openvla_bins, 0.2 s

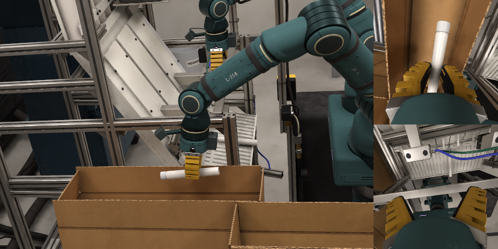R 102 -176 1734, 12 86 50, 16 -51 84, 87. L 17 115 1428, -3 90 43, 12 -43 90, 19. Camera 1829, -12 -86 -50

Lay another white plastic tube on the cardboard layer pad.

128 128 128 128 128 128 254 100 152 133 129 130 135 42
